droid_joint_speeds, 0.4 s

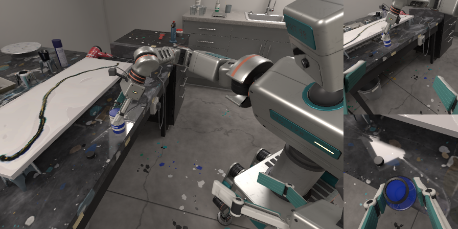R joints 109 81 -61 121 -138 98 17, 653 -479 121, 54 -8 -84, -15 -99 0, 51. L joints 85 33 -24 125 -104 88 -58, 530 42 260, 3 -93 -35, -94 10 -33, 128. Torso joints 92. Camera 780 164 609, -42 -68 -61, -86 51 3

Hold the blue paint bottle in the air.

[0.10, -0.44, -0.07, -0.14, 0.05, -0.03, -0.26, 0.67, -0.11, -0.42, -0.36, -0.29, -0.59, -0.33, 0.39, 0.17, 0.001]
